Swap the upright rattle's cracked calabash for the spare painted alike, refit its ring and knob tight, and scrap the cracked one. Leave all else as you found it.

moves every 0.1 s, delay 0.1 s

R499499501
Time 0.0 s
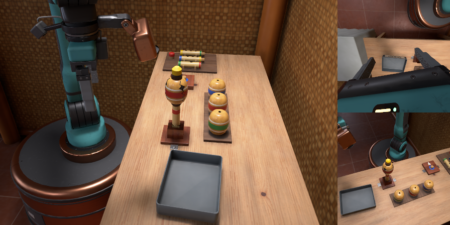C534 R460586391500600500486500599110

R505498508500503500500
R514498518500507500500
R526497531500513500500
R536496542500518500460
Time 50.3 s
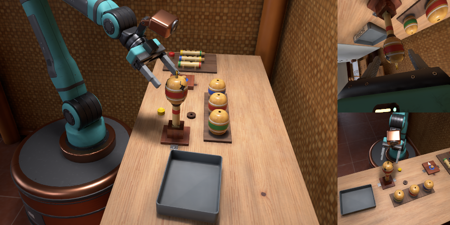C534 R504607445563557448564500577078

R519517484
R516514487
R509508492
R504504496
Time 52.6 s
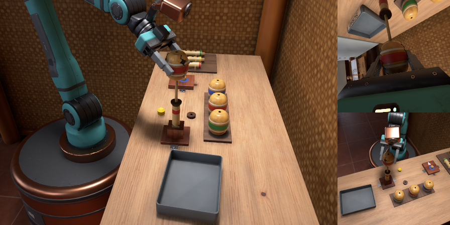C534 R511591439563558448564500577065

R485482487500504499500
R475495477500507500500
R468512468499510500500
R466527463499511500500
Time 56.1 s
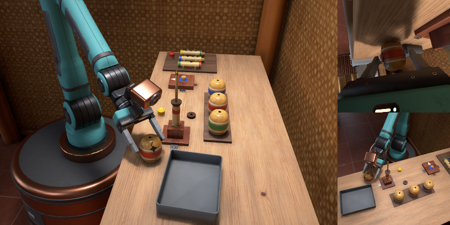C534 R488644419550557435580500561082

R503477561501490501500
R519482561501487501500
R531485559501485501500
R541487555501483500500
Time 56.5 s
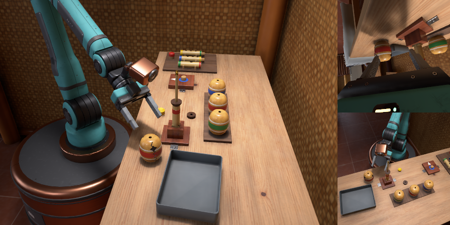C534 R488636438555558440573500568082

R547488552501483500500
R552489549501483500500
R555489546500483500500
R557489543501484500500
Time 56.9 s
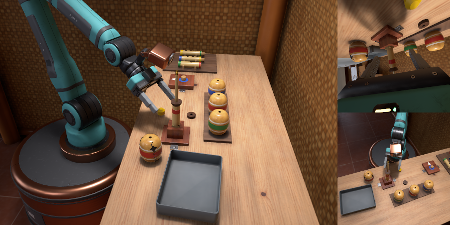C534 R504632457566559453558501582082

R559490541501485500500
R561492537501486500500
R560495532501488500500
R551499523501491500500
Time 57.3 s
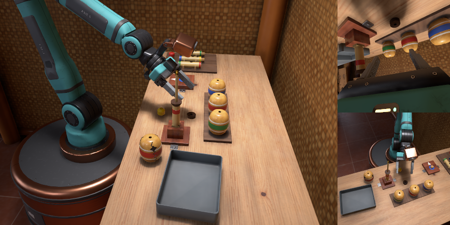C534 R524629469572559465543501590082

R540502514501494499500
R525503508
R513501504500498499500
R504500502
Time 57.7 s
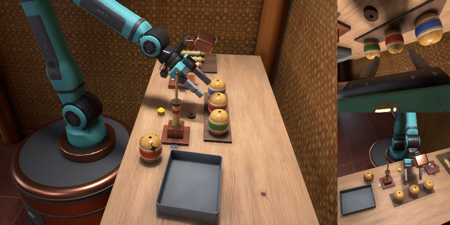C534 R536629473575559470537500593082

hold
hold
hold
R507509497500500500496
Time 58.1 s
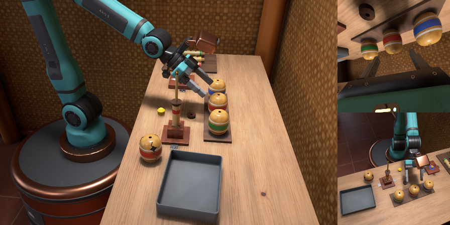C534 R537629474575559470537500593082

R515520494
R522530492
R524533491
R522530492
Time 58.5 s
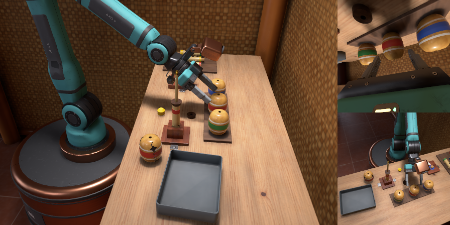C534 R542636472575559470537500593078

R519525493
R512516495
hold
hold
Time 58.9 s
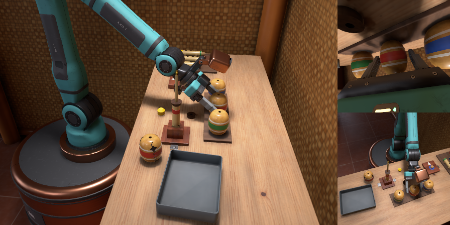C534 R548645470575559470537500593078

R499499500500500500495
R499499500
R499499500500500500495
hold
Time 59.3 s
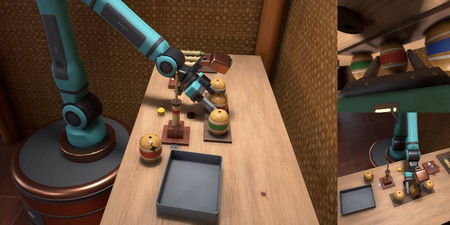C534 R549645469575559470537500593070

R499499500500500500495
hold
R499499500500500500495
hold
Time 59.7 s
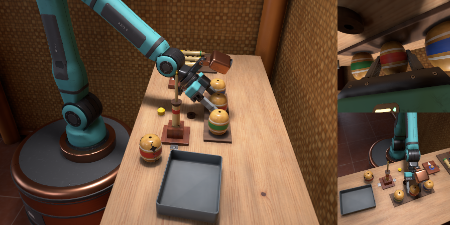C534 R549645469575560470537500593063

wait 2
R499486500500500500495
R498472500
R496455498
R493446495500501499500
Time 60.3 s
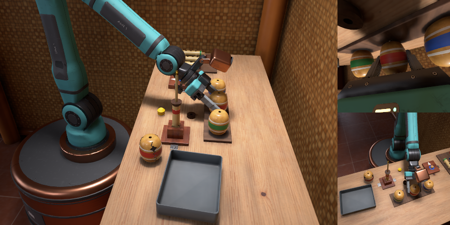C534 R548640469575560470537500593063

R489440490500502499500
R483438486500504499500
R478439482500505500500
R474440479499506500500
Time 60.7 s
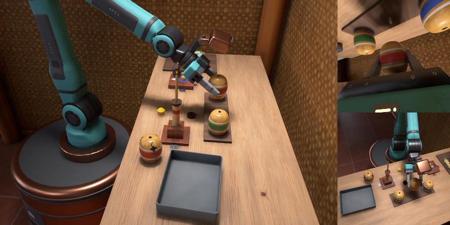C534 R545623467574559469539500592063

R470443476500507500500
R467445474499508500500
R464448471500509500500
R461451469499509500500
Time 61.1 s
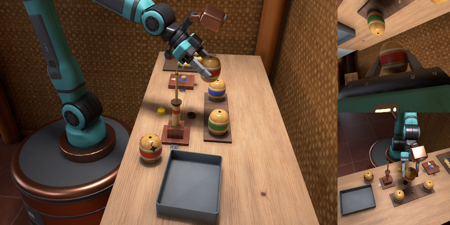C534 R536604459572559464545500589063

R458456467500510500500
R456460466499511500500
R457468467500511500500
R459477469499510500500
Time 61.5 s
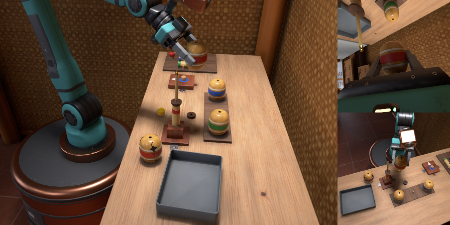C534 R521588448567559455556500583063

R468492476500508500500
R478502483499506500500
R489506491
R495505496
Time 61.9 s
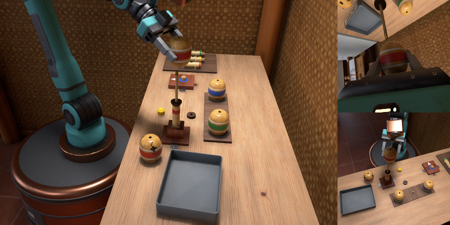C534 R511585440563559449563500578063

hold
hold
R499499500
hold
R499502500
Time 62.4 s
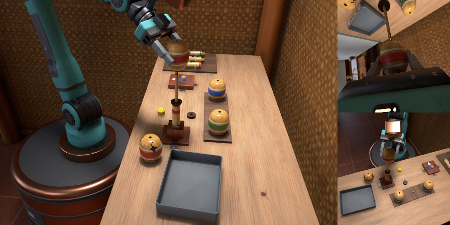C534 R511586440562559448564500577063

R499507500
R499514500
R499520500
R499528500
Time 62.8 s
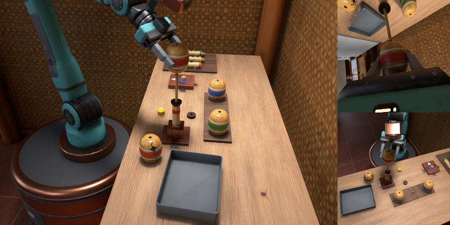C534 R511590440562559448564500577063

R499537500
R499543500
R499546500
R499542500
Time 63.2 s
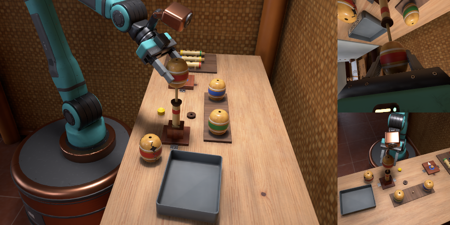C534 R511603439562559448564500577063

R499535500
R499523500
R499512500
R498504500501500500519
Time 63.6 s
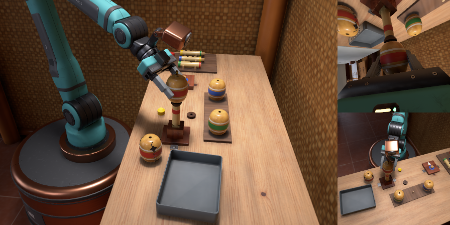C534 R511613439562559448564500577063

hold
hold
R499499500
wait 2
R491498508
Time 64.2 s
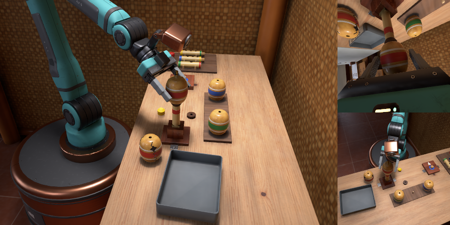C534 R511613439562559449564500577082

R482499517500500501500
R474509529500498501500
R472522537501497501495
R478537542502495502500
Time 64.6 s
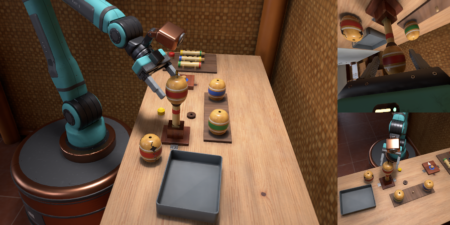C534 R504616447562560450563500578077

R488546544502493502495
R501550544502491502500
R513551543502489502495
R526547540502488503500
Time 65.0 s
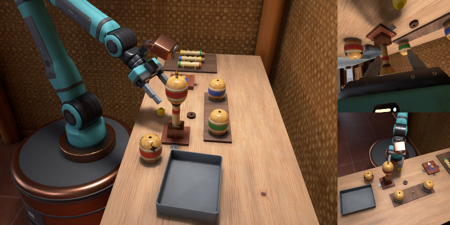C534 R503632462565562457555500583067

R536542536501488503495
R538532527501490502500
R533523519501492501495
R522512510
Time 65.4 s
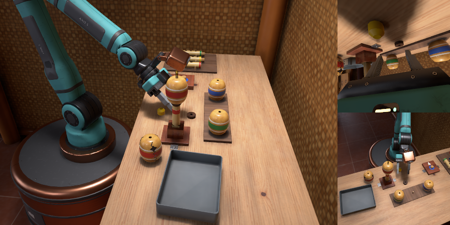C534 R513643471568564464546501589057

R511505505501497500495
hold
hold
hold
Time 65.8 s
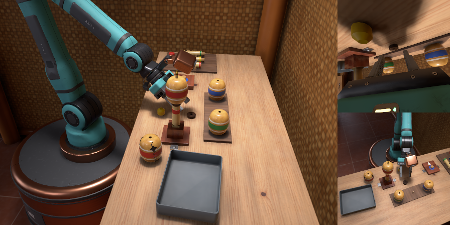C534 R517646473569565467543500590052

hold
hold
R508506497500500500494
R516514493
R522519490
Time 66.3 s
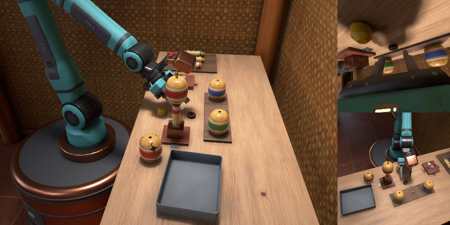C534 R518647472569565467543500590046

R521519490
R514513494
hold
hold
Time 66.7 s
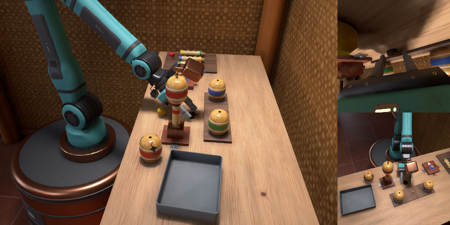C534 R525653469569565467543500590046

R499499500500500499460
R499499499500500499460
R499499499500500500464
R499499500500500500500
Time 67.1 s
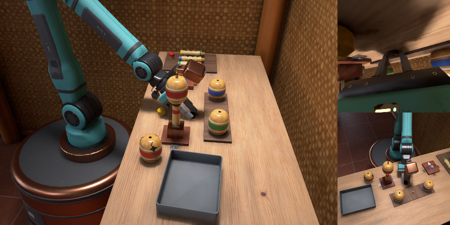C534 R525653469569564467543500590031

hold
hold
R499485500
R497469500
R494450500500501500500
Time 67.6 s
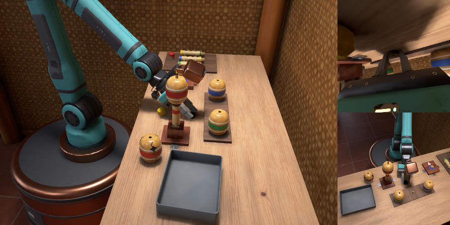C534 R525652469569565467543500590031

R489439500
R486433498500502500500
R483431496500502500500
R481432492500504500500
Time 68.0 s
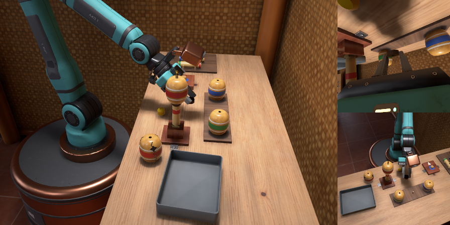C534 R522634469569565467544500590031

R480433487499505499500
R480434479499506499500
R481436472500507500500
R483440464500509500500
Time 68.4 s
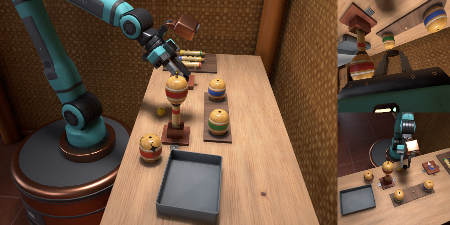C534 R515609464567564463549500587031

R486446457500510500500
R488457451499511500500
R492469448499511500500
R495486456499509500500
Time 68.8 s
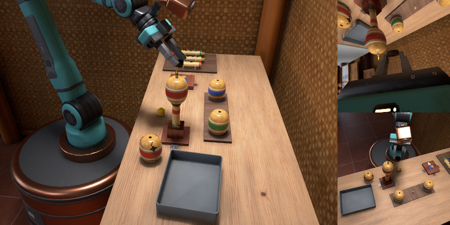C534 R511593452563565457557500582031

R497498469
R498504483499503500500
hold
R499501498500501500500
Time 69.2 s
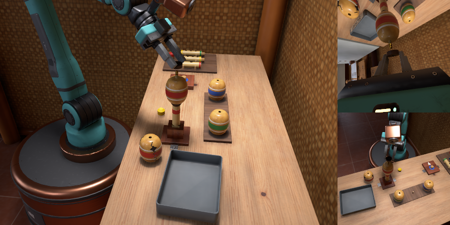C534 R510591440559564452563500578031

hold
hold
hold
R499504500
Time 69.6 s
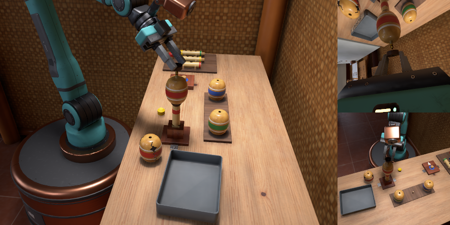C534 R510591440559565451564500577031

R499508500
R499512500
R499514500
R499515500
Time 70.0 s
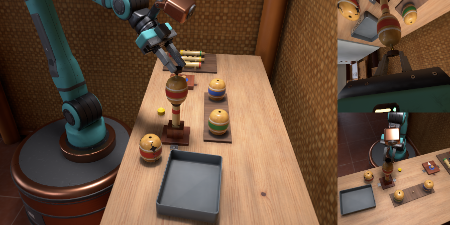C534 R510595440559564451564500577031

R499514500
R499509500
R499505500500500500521
hold
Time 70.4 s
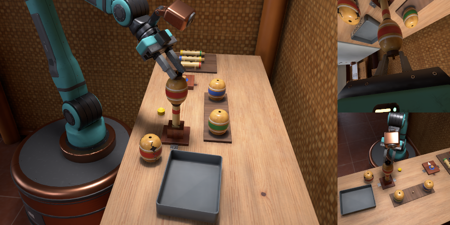C534 R510599440559564451564500577031

hold
hold
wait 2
R492495505500498503500
R486491511501496507500
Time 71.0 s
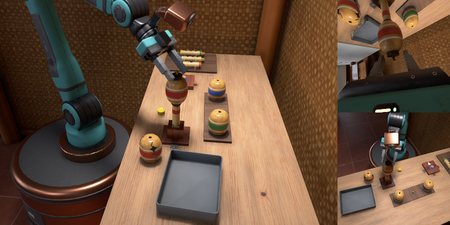C534 R510599440558565451563501577052

R479492519501493511500
R475498524502491515500
R476509527502489518500
R478518527503487519500
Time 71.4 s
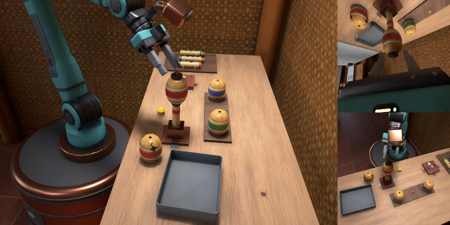C534 R503598447552574458555509583052

R482525526503486519500
R485529524504485518500
R488532522504485518500
R490533521504484517500
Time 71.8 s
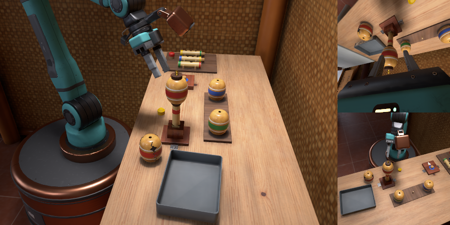C534 R497607456541586468538516591052

R492534520505484517500
R493534519505484516500
R494534518505484516500
R495534518505483516500
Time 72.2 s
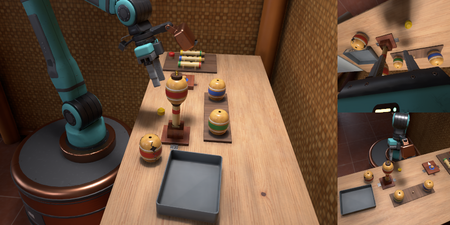C534 R496618462530593478520516597052

R497534518506483515500
R498534517507483515500
R499533516507483515500
R500532515507483514500
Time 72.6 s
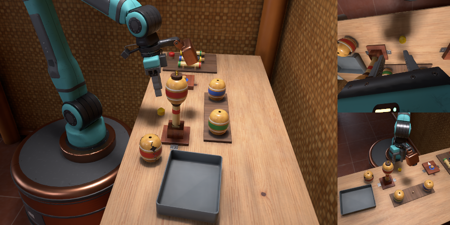C534 R495631468514599491495510599052

R500529514506485512500
R501526512505487510500
R501522510504490507500
R502519507503493505500
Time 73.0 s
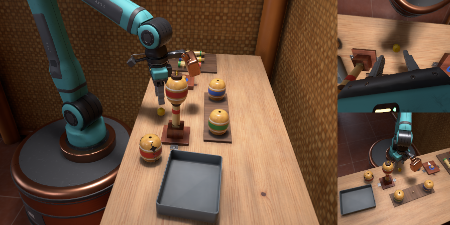C534 R495641473502600498478502597052

R501512504
R500505502501498501500
hold
R499499501
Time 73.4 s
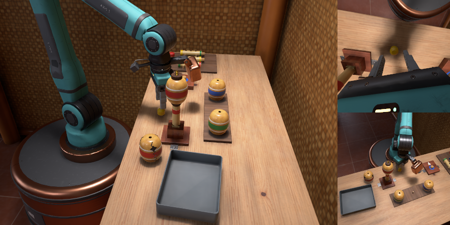C534 R496644473500600500474500597052

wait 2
R500510501500500500492
R500521501
R500529501
R499528500
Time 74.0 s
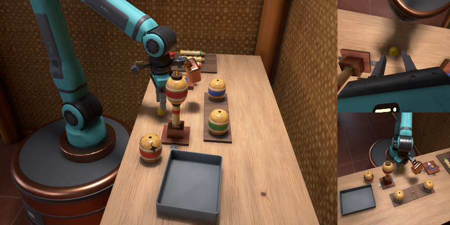C534 R496648474500600500474500597044

R499519500
hold
hold
R499499501500500500460
